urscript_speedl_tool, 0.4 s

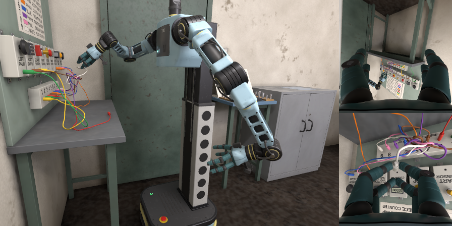R -509 5 1150, -77 64 -3, 3 -1 -100, 8, tips 18 -11 130, 19 13 131, -19 5 127, -19 -5 128. L 200 378 752, -84 39 38, -36 12 -92, 112, tips 19 66 131, 19 -66 131, -19 -66 131, -19 66 131. Base. Camera 1101, 1 24 97, 100 -2 0

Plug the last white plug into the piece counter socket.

speedl(in_tool([-0.005, -0.015, 0.006, 0.00, 0.00, 0.00]), a=5) # right
rq_move(255) # right
set_thumb([0.000, 0.000, 0.000]) # right
set_index([0.000, 0.000, 0.000]) # right
set_middle([0.000, 0.000, 0.000]) # right
set_ring([0.000, 0.000, 0.000]) # right
speedl(in_tool([0.000, 0.000, 0.000, 0.00, 0.00, 0.00]), a=5) # left
rq_move(0) # left
set_thumb([0.000, 0.000, 0.000]) # left
set_index([0.000, 0.000, 0.000]) # left
set_middle([0.000, 0.000, 0.000]) # left
set_ring([0.000, 0.000, 0.000]) # left
set_base([0.000, 0.000, 0.000])
